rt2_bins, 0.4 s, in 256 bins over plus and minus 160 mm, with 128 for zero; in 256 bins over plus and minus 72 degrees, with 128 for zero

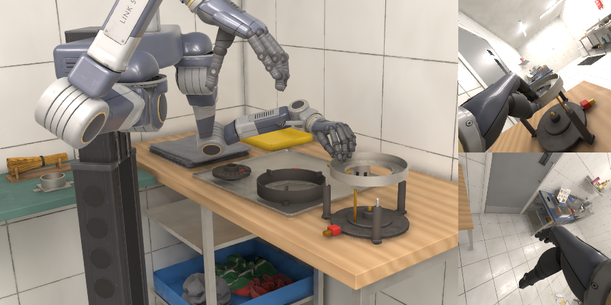R 368 -429 490, 0 0 -100, 100 0 0, 96, tips 15 -12 123, 21 106 124, 4 106 125, -13 107 122, -28 104 102. L 477 224 168, 41 -52 -75, -50 56 -66, 0, tips 16 -40 124, 21 -54 127, 6 -51 126, -12 -53 122, -28 -58 108. Base. Camera 578 -1342 647, -25 93 -28, 97 25 -4

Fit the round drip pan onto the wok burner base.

0 128 128 128 128 128 128 0 128 128 128 128 128 128 128 128 128 128 128 128 128 128 128 129 126 121 127 130 128 255 128 128 128 128 128 128 128 128 128 128 128 128 128 128 128 128 128 128
